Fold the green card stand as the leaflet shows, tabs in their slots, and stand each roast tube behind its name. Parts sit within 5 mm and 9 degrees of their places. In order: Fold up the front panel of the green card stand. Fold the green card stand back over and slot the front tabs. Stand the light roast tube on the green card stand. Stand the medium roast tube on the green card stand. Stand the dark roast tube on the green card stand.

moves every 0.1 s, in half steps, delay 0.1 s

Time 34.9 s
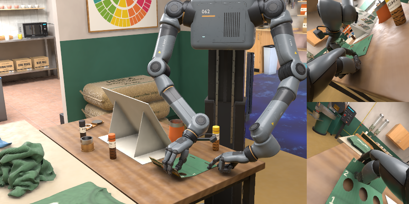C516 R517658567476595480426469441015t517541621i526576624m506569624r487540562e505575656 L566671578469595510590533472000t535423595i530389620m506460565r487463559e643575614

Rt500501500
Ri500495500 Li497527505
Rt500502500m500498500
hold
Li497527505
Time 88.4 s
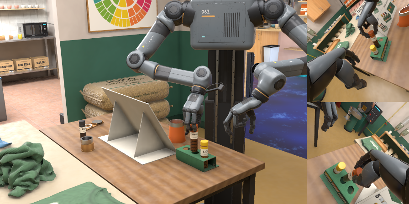C516 R540625599500600500445500416022t517527623i525564624m506567624r486543556e481567673 L578619565500600500600500498062t517493624i527414625m506413625r487460566e674559612

hold
hold
R503500500
R507500500502500501500
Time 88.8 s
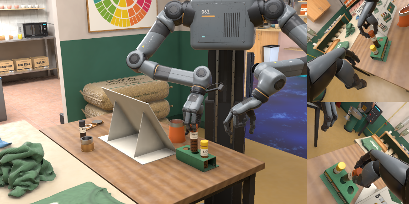C516 R540625599500600500445500416023t516527623i525564624m506567624r486543556e481567673 L578619565500600500600500498062t517493624i527414625m506413625r487460566e674559612

R509500502502500504500
R509500502502500504500
R510500500503500502500
R509500502503500502500
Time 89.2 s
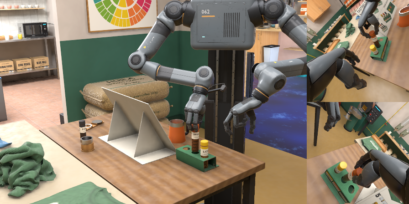C516 R542625599498600502445501416023t516527623i525564624m506567624r486543556e482568671 L578619565500600500600500498062t517493624i527414625m506413625r487460566e674559612

R506502502
R504508501
R500510500
R500510500
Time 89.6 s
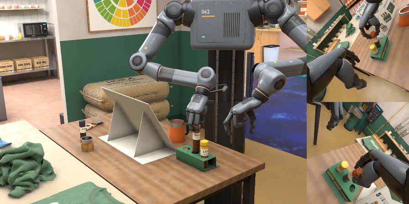C516 R543626599497600503445501416023t516527623i525564624m506567624r486543556e484569670 L578619565500600500600500498062t517493624i527414625m506413625r487460566e674559612

R500510500
R500510500
R499512502
R500500500t502519494i500492498m500489496
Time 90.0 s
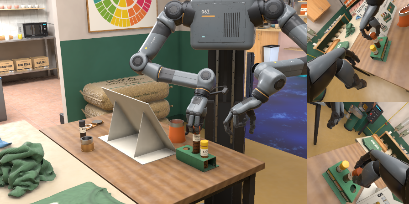C516 R543628599497600503445501416022t516527623i525564624m506567624r486543556e484570671 L578619565500600500600500498062t517493624i527414625m506413625r487460566e674559612

R500494500t502519494
Rm500488495
hold
hold
hold
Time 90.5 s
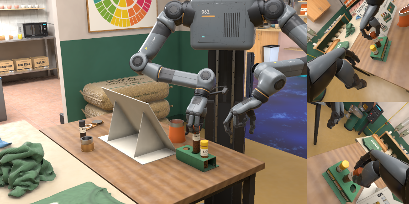C516 R543628599497600503445501416020t516528623i525562624m506567624r486543556e484570671 L578619565500600500600500498062t517493624i527414625m506413625r487460566e674559612

R500492500
R500488500
R500486500
R500486500
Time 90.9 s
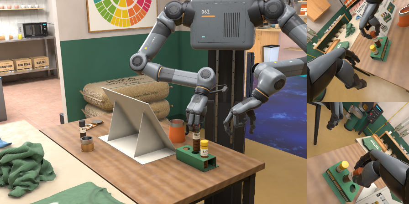C516 R543626599497600503445501416020t516528623i525562624m506567624r486543556e484570671 L578619565500600500600500498062t517493624i527414625m506413625r487460566e674559612

R500490500
hold
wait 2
R500502500
R502504501500500503500
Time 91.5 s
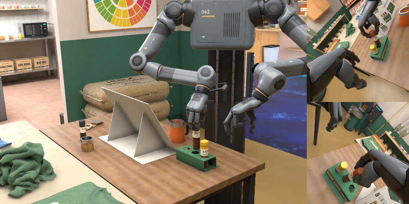C516 R543624599497600503445501416020t516528623i525562624m506567624r486543556e484569671 L578619565500600500600500498062t517493624i527414625m506413625r487460566e674559612

R503506500499500504500
R503506500498500506500
R503506500
R503508500
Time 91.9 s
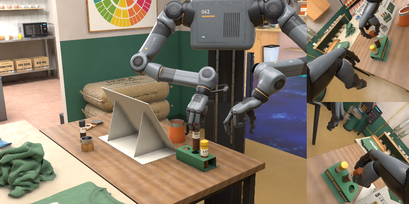C516 R543626599494600502445499417020t516528623i525562624m506567624r486543556e485570670 L578619565500600500600500498062t517493624i527414625m506413625r487460566e674559612

R500510500
R499510502
R499510502
R500510500
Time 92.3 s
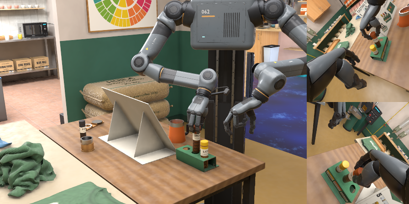C516 R544628599494600502445499417020t516528623i525562624m506567624r486543556e486571670 L578619565500600500600500498062t517493624i527414625m506413625r487460566e674559612

R500510500
R500500500t503521494i500493498m500487495
hold
Rt502521493
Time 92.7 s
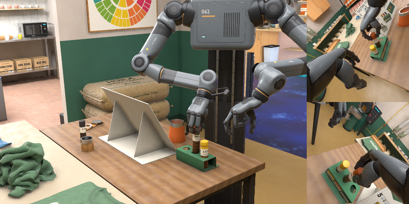C516 R544628599494600502445499417020t517529623i525563624m506567624r486543556e486571670 L578619565500600500600500498062t517493624i527414625m506413625r487460566e674559612

hold
hold
hold
R500494500
R500488500
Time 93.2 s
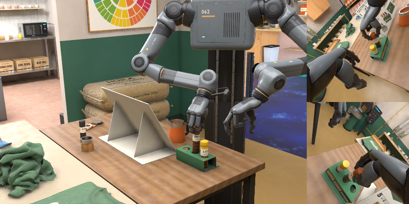C516 R544628599494600502445499417020t517529623i525563624m506568624r486543556e486571670 L578619565500600500600500498062t517493624i527414625m506413625r487460566e674559612

R500484500
R500486500
R500490500
hold
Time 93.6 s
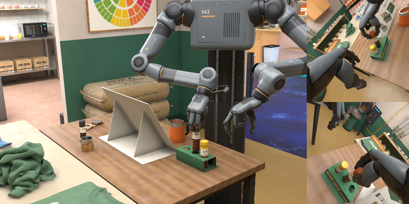C516 R544625599494600502445499417020t517529623i525563624m506568624r486543556e485571670 L578619565500600500600500498062t517493624i527414625m506413625r487460566e674559612

hold
hold
R500502500
R500504500
R502506501
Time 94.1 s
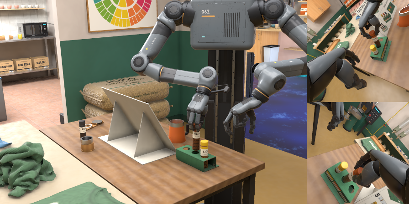C516 R544625599494600502445499417020t517529623i525563624m506568624r486543556e485571670 L578619565500600500600500498062t517493624i527414625m506413625r487460566e674559612

R502508501
R500510500
R500510500
R500510500
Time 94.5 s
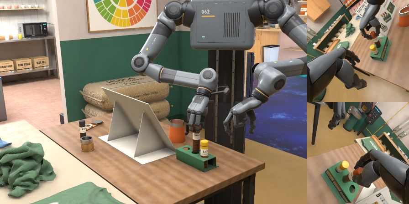C516 R544627599494600502445499416020t517529623i525563624m506568624r486543556e486571670 L578619565500600500600500498062t517493624i527414625m506413625r487460566e674559612

R500510500
R500510500
R500500500
hold
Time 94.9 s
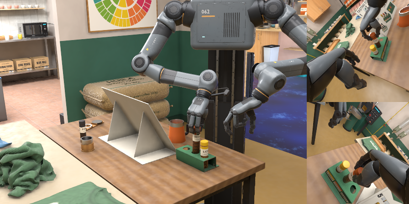C516 R544628598494600502445498417020t517529623i525563624m506568624r486543556e486571670 L578619565500600500600500498062t517493624i527414625m506413625r487460566e674559612

R500500500
hold
hold
hold
hold
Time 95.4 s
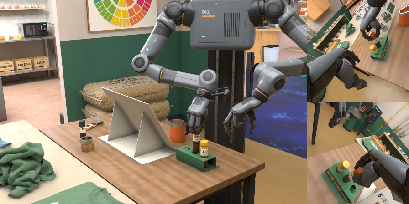C516 R544628599494600502445499417020t517529623i525563624m506568624r486543556e486571670 L578619565500600500600500498062t517493624i527414625m506413625r487460566e674559612

R500494500t501520494m500486494
R500488500
R500484500
R499484502
hold
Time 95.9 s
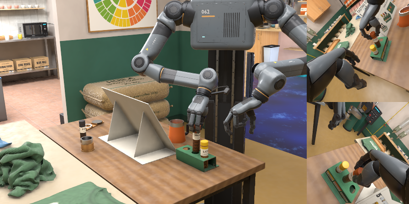C516 R544626599494600502445499417020t516529623i525562624m506567624r486543556e486571671 L578619565500600500600500498062t517493624i527414625m506413625r487460566e674559612

hold
hold
hold
R498500499
R497502498
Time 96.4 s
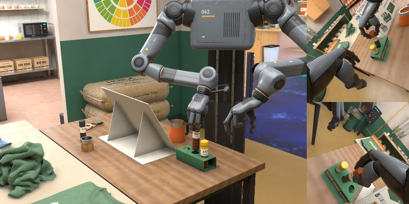C516 R544625599494600502445499417020t516529623i525562624m506567624r486543556e486571671 L578619565500600500600500498062t517493624i527414625m506413625r487460566e674559612

R498506499
R500510500
R499510502
R499510502
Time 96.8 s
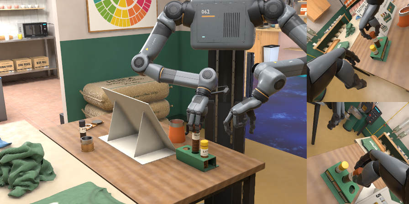C516 R543627598494600502445499417020t516529623i525562624m506567624r486543556e486571671 L578619565500600500600500498062t517493624i527414625m506413625r487460566e674559612

R500510500
R500510500
R502510501
R502510501
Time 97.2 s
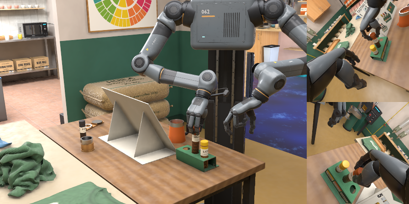C516 R543629598494600502445498417020t516529623i525562624m506567624r486543556e486571671 L578619565500600500600500498062t517493624i527414625m506413625r487460566e674559612

R500510500
R500512500
R500510500
R500510500
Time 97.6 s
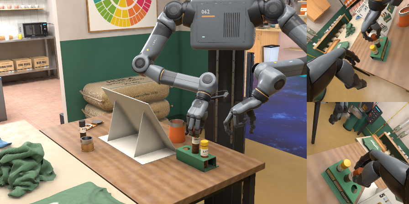C516 R543632598494600502445499417020t516529623i525562624m506567624r486543556e487572671 L578619565500600500600500498062t517493624i527414625m506413625r487460566e674559612

R500510500
R500510500
R500510500
R499510502
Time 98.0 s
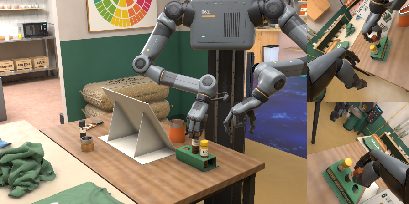C516 R543634598494600502445499417020t516529623i525562624m506567624r486543556e487572672 L578619565500600500600500498062t517493624i527414625m506413625r487460566e674559612

R499510502e498498496
R500510500
R500510500
R502510501
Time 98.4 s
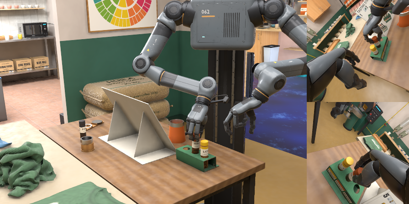C516 R543637598494600502445499417020t516529623i525562624m506567624r486543556e487572671 L578619565500600500600500498062t517493624i527414625m506413625r487460566e674559612

R500510500t502521493i500494498
R500510500
R500510500
R500510500
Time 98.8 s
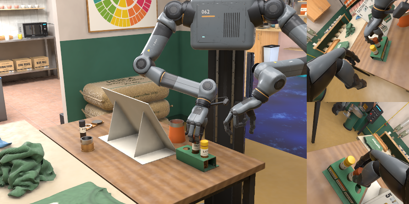C516 R543639598494600502445499417020t516529623i525562624m506567624r486543556e488573671 L578619565500600500600500498062t517493624i527414625m506413625r487460566e674559612

R500510500
R499508502
hold
hold
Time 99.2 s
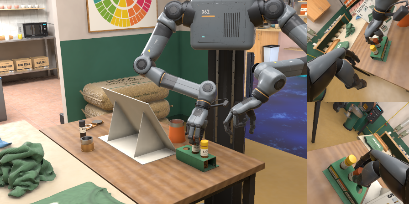C516 R543640599494600502445498417020t516529623i525562624m506567624r486543556e488573671 L578619565500600500600500498062t517493624i527414625m506413625r487460566e674559612

hold
R500502500t503525491i500492498m500484493
Rt504531487i499488496m500481491e517514525
R502502501t504532486e535530553
Rt504534485i499485495m500478490e547534565
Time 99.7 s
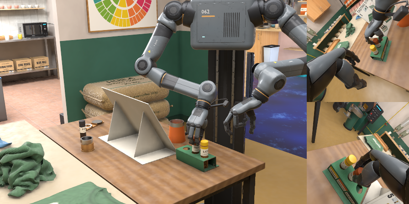C516 R543640598494600502445499416019t516529623i525562624m506567623r486543556e490574673 L578619565500600500600500498062t517493624i527414625m506413625r487460566e674559612

Rt504533486e554532565
Re561528563
R502502501500498500500e565524560
Re570520557
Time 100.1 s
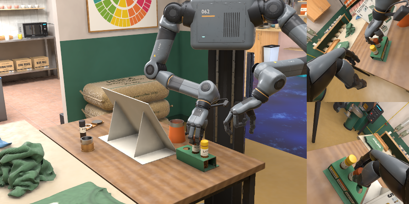C516 R543640598494600502445499416019t516529623i525562624m506567623r486543556e505582690 L578619565500600500600500498062t517493624i527414625m506413625r487460566e674559612

Re575516553
Rt503528490i499489497m500482493e575510546
Rt501511497i500496499m500493498e551504528
Rt500499500i500501500m500501500
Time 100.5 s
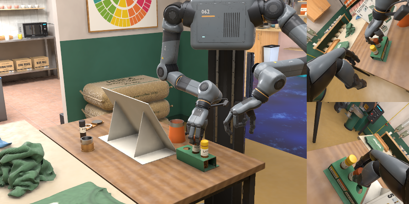C516 R543640598494600502445499416020t516529623i525562624m506568624r486543556e519584699 L578619565500600500600500498062t517493624i527414625m506413625r487460566e674559612

Rt500499500
R499502502t500499500i500502500m500501500
Rt500499500i500502500m500502500
R500500500t500495500i501506500m500505500r500500501
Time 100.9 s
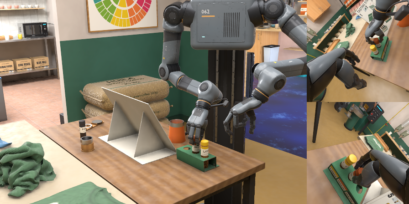C516 R543640599494600502445499416025t516526623i525564624m506570624r486543556e519584699 L578619565500600500600500498062t517493624i527414625m506413625r487460566e674559612

Rt501488500i501512500m500512500r500499505
Rt501486500i501516500m500514500
Rm500509500r500499505
Rm500502500r500499505
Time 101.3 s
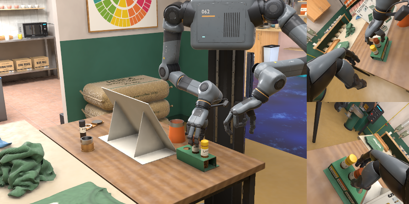C516 R543640599494600502445498416052t517513623i527580624m506584624r487542562e519584699 L578619565500600500600500498062t517493624i527414625m506413625r487460566e674559612

Rm500498500r500499505
hold
hold
R500498500
R500496500
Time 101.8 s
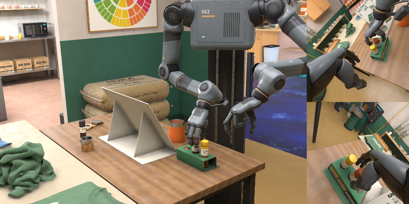C516 R543640599494600502445498416054t517511623i527581624m506582624r487541566e519584699 L578619565500600500600500498062t517493624i527414625m506413625r487460566e674559612

R500492500
R500480500
R498466499
R489448494
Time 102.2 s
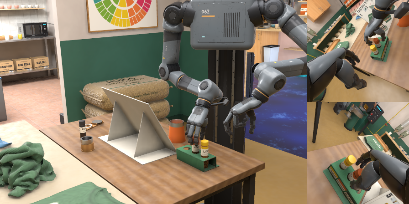C516 R543637598494600502445498416054t517511623i527582624m506582624r487541566e519584700 L578619565500600500600500498062t517493624i527414625m506413625r487460566e674559612

R477436488
R453434475500498497500
R432436464499496494500
R420440460499496494500e461496479
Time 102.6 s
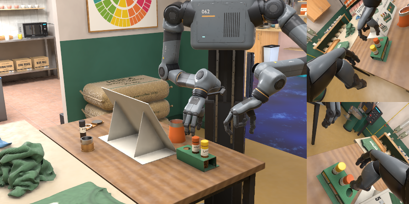C516 R538625596495600502446499416054t517511623i527582624m506582624r487541566e518584699 L578619565500600500600500498062t517493624i527414625m506413625r487460566e674559612

R415444460498494496500e456494475
R416446462498486496500e451492479
R418448466498478496500e443486483
R426456475500470497500
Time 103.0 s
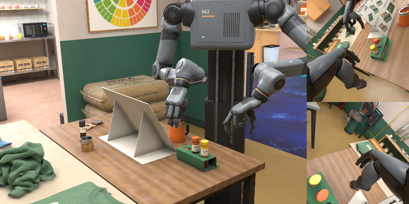C516 R520613587499600500452500412054t517511623i527582624m506582624r487541566e509583694 L578619565500600500600500498062t517493624i527414625m506413625r487460566e674559612

R434462481500466500500
R436464485500466500500
R438466486500466500500
R439464485498464499500
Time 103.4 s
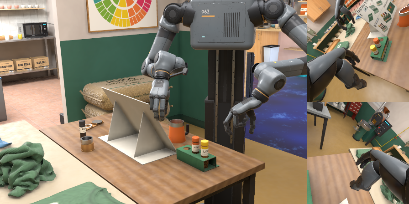C516 R505604583500600501474500403054t517511623i527582624m506582624r487541566e495578692 L578619565500600500600500498062t517493624i527414625m506413625r487460566e674559612

R440466487498464499500
R437472498500464500500
R436478512501464498500
R436486530501466498500
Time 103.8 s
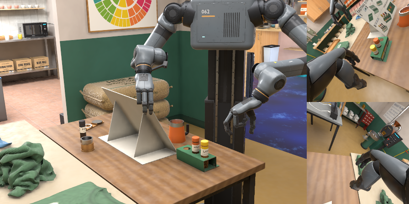C516 R489597581499600500506500400054t517511623i527582624m506582624r487541566e480568693 L578619565500600500600500498062t517493624i527414625m506413625r487460566e674559612

R437494545498466499500
R436498552498464499500
R436498552501464498500
R435500554501464498500
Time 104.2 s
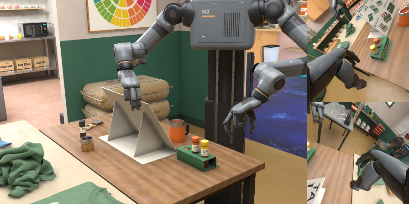C516 R477595589500600499529500404054t517511623i527582624m506582624r487541566e475562700 L578619565500600500600500498062t517493624i527414625m506413625r487460566e674559612

R434500556500464500500
R432502562500472500500
R428506571501480498500e499484532
R429510579
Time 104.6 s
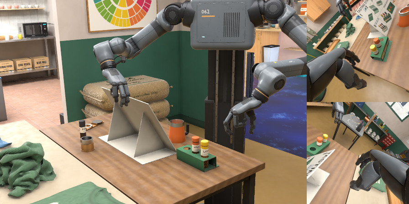C516 R463595602500600499552499415054t517511623i527582624m506582624r487541566e471554707 L578619565500600500600500498062t517493624i527414625m506413625r487460566e674559612

R432512584502500501500
R434512586502506501500
R435512584503506500500
R436512582503506500500
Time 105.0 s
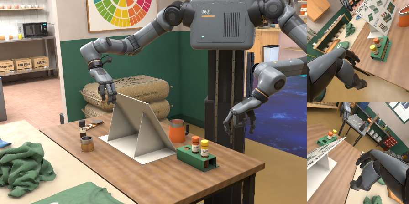C516 R447598620500600499554499416054t517511623i527582624m506582624r487541566e473552717 L578619565500600500600500498062t517493624i527414625m506413625r487460566e674559612

R434514583502506501500
R434516583500506500500
R435516584500506500500
R436522582
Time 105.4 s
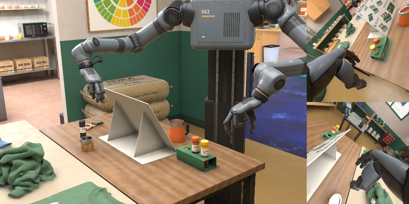C516 R431601640500600499550499413054t517511623i527582624m506582624r487541566e477550725 L578619565500600500600500498062t517493624i527414625m506413625r487460566e674559612

R439528582502504501500e503504502
R439530579e501506496
R439534579503504500500e493498492
R442542574
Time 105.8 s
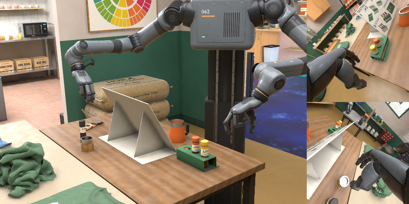C516 R417607658500600499547499412054t517511623i527582624m506582624r487541566e476550724 L578619565500600500600500498062t517493624i527414625m506413625r487460566e674559612

R448550566502502501500
R465558544
R482560521
R492552507
